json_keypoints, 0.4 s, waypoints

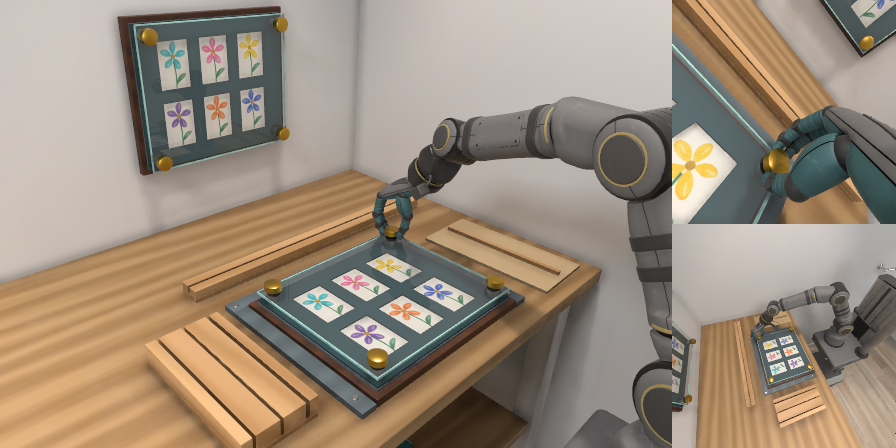R 578 -101 50, -1 0 -100, 100 4 -1, 20, tips 12 23 104, 20 56 105, 6 56 105. Base. Camera 12 585 511, 64 -62 -45, -68 -73 2
{"arm": {"points": [580.1, -100.7, 170.1, 558.4, -101.3, 50.4, 598.3, -99.7, 49.8], "thumb": [12.0, 23.4, 103.8], "index": [19.8, 56.1, 105.3], "middle": [5.5, 55.8, 104.7]}, "base": [0.0, 0.0, 0.000]}

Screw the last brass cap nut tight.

{"arm": {"points": [578.4, -100.5, 170.2, 569.7, -90.5, 50.3, 586.4, -109.4, 50.1], "thumb": [13.9, 33.2, 101.0], "index": [18.8, 49.0, 103.2], "middle": [5.5, 50.1, 102.7]}, "base": [-0.1, -0.1, 0.000]}
